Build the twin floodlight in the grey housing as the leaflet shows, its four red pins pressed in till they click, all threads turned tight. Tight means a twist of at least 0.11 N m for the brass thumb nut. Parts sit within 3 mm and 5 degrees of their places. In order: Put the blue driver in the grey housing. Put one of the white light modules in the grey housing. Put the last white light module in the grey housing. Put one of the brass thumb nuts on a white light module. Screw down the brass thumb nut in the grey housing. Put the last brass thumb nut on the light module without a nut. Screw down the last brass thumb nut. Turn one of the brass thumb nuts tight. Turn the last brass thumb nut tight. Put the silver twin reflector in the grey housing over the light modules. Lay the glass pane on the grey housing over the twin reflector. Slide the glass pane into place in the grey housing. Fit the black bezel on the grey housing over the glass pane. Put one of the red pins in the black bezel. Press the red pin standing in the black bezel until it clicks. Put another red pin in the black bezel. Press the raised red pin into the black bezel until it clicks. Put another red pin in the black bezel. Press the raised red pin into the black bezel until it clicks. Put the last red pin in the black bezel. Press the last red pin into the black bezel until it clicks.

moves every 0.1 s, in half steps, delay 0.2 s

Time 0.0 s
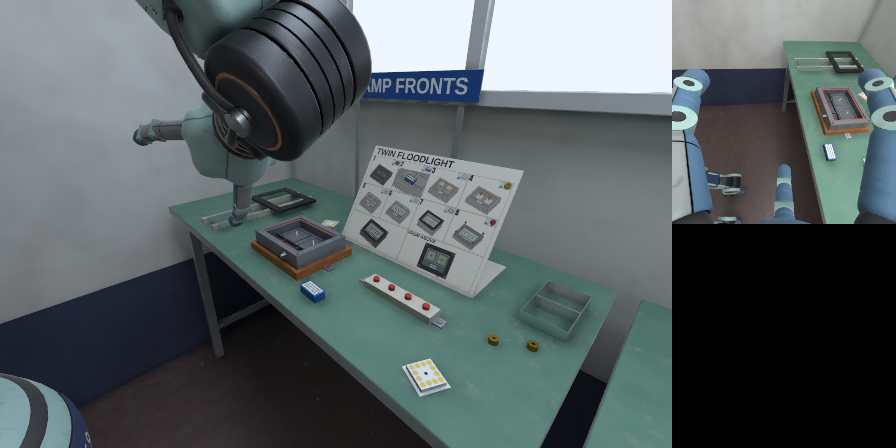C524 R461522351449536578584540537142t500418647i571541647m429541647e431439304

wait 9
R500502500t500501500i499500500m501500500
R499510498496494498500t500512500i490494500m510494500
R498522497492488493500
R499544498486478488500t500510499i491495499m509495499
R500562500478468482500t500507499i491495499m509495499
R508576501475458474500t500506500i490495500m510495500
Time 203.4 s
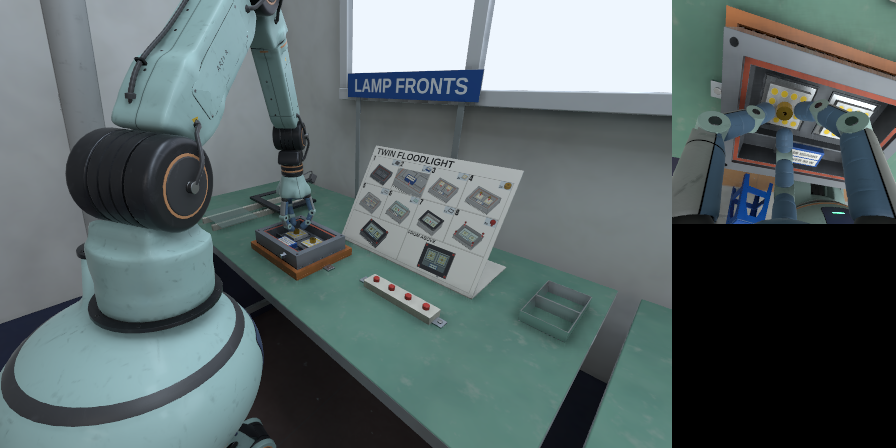C524 R470595460500600500552500414021t500482647i517510646m484510647e461461410

R500500500500450500500t500505500i496498500m504497500
Rt500505500i496498500m505497500
Rt500505500i496498500m505497500
Rt500505500i496498500m505497500
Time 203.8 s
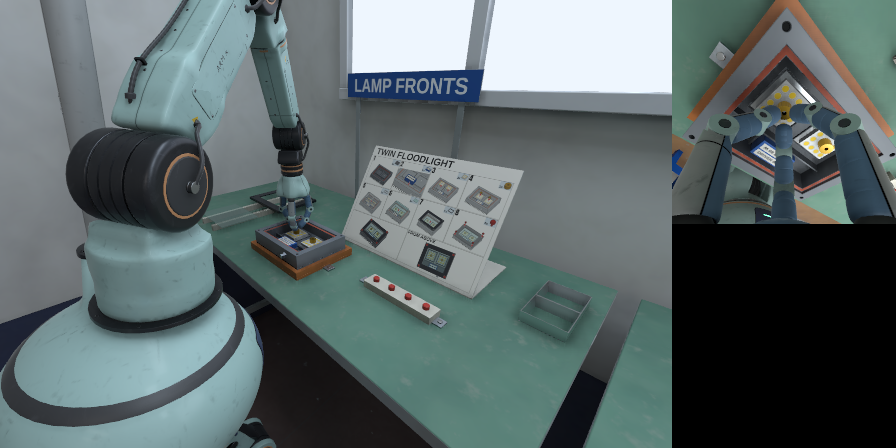C524 R470595460500600500586500449009t500489647i512507646m489506647e461461410

R501504502t500504500i496497500m505497500
R500508500i496497500
R500514500i495497500
R500520500t500505497i495497497m506496496
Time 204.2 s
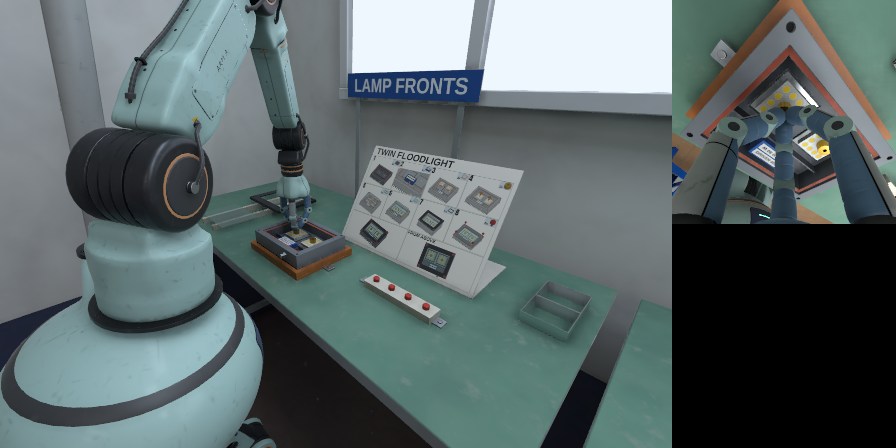C524 R470595460500600500586500449001t500493647i508505647m493504648e461461411

R500528500t500506497i495497496m507496496
R498536501500500500500t500509496i492496495m510494495
R500538500
hold
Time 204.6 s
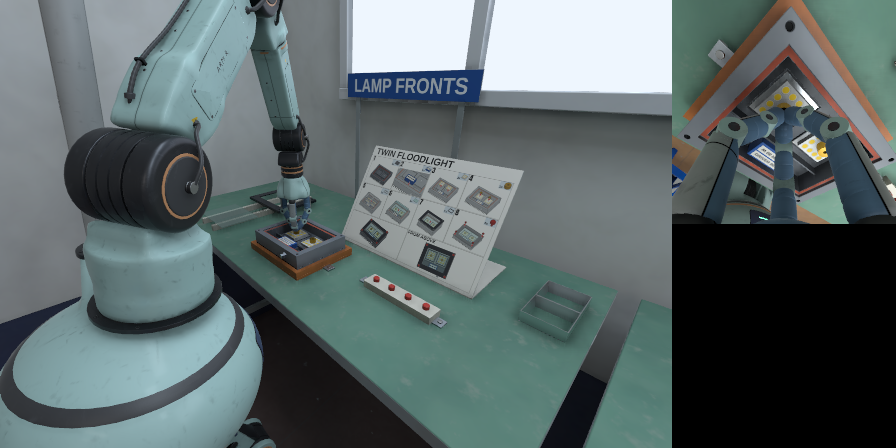C524 R470596460500600500586500449000t500493647i507504647m493504647e461462411

R503538500498518501500
R503538500498540501500
R503538500497550500500
R501536502497554500500t500509496i492496496m509494496
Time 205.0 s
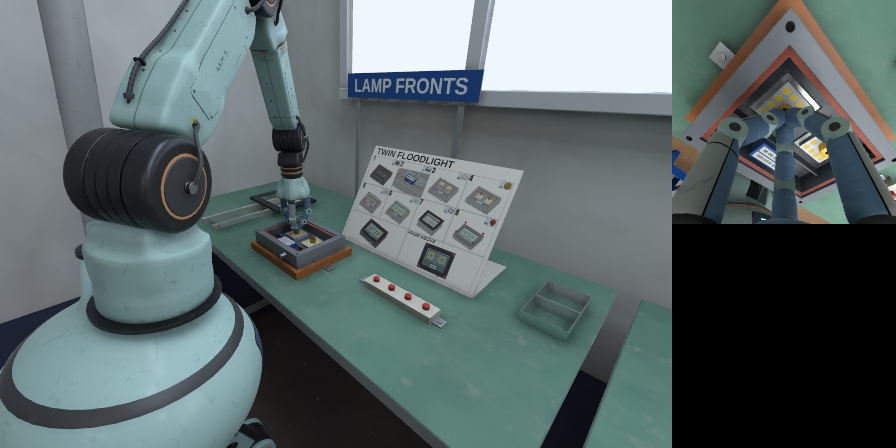C524 R469596460499600501581501441000t500494647i507504646m495505646e462462411

R501536502500556500500t500510495i490496495m510493495
R501536502500554500500t500511495i489495495
R502536499498554501500t500511494i488495494m511492494
R502536499497554502500t500512494i487495494m512491493
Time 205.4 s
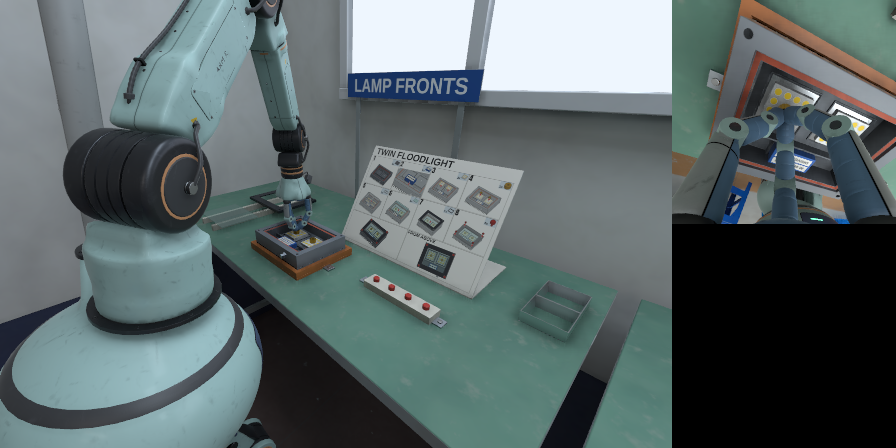C524 R470596460500600501552501415000t500493647i508502646m496504646e461462411

R502536499498538501500i486494493m513491493
Rt500513493i484494492m514490492
R499536498497504500500t500514493m515489491
Rt500515492i482493491m515489490
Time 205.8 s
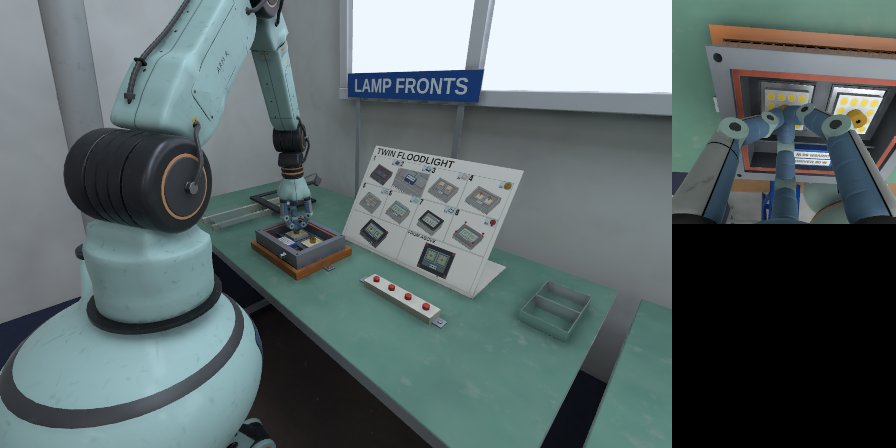C524 R470596461500600501524501403000t500494647i508502645m497504645e461462411

Rt500516491i481492490m516488489
Rt500517491i480492489m517488488
Rt500517490i479491488m518487487
Rt500518489i478491487m519487486
Rt500519489i478490486m520486485
Rt500520488i477490485m521485484
